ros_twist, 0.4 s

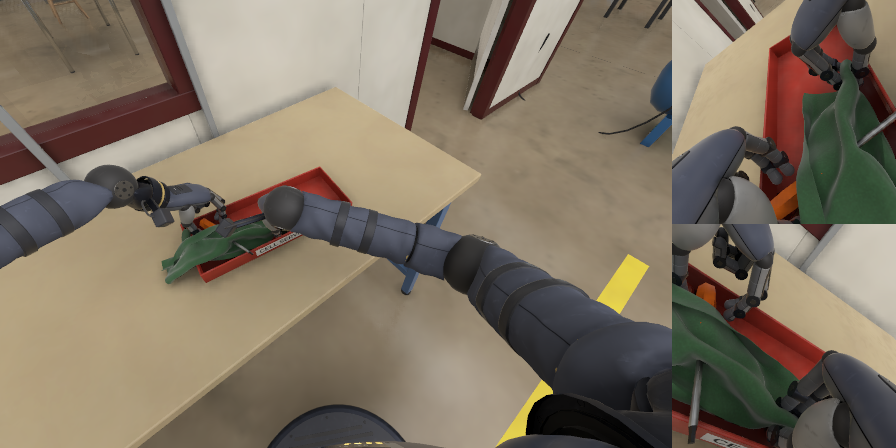R 564 61 26, 5 2 -100, 97 25 5, 0, tips 14 35 125, 21 50 125, 3 49 126, -12 47 121, -28 88 110. L 597 211 34, -1 -2 -100, -67 74 -1, 39, tips 15 -20 125, 24 -74 126, 6 -74 125, -10 -40 66, -21 -39 60. Base. Camera 125 -12 586, 61 -10 -79, -16 -99 0

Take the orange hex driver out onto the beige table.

right_twist: {linear: {x: 0.000, y: 0.000, z: 0.000}, angular: {x: 0.00, y: 0.00, z: 0.00}}
right_gripper: {position: 0.000}
right_thumb: {thumb_x: 0.000, thumb_y: 0.000, thumb_z: 0.000}
right_index: {index_x: 0.000, index_y: 0.000, index_z: 0.000}
right_middle: {middle_x: 0.000, middle_y: 0.000, middle_z: 0.000}
right_ring: {ring_x: 0.000, ring_y: 0.000, ring_z: 0.000}
right_little: {little_x: 0.000, little_y: 0.000, little_z: 0.000}
left_twist: {linear: {x: 0.000, y: 0.000, z: -0.013}, angular: {x: 0.00, y: 0.00, z: 0.00}}
left_gripper: {position: 0.039}
left_thumb: {thumb_x: 0.000, thumb_y: 0.000, thumb_z: 0.000}
left_index: {index_x: 0.000, index_y: 0.000, index_z: 0.000}
left_middle: {middle_x: 0.000, middle_y: 0.000, middle_z: 0.000}
left_ring: {ring_x: 0.000, ring_y: 0.000, ring_z: 0.000}
left_little: {little_x: 0.000, little_y: 0.000, little_z: 0.000}
cmd_vel: {linear: {x: 0.000, y: 0.000}, angular: {z: 0.000}}
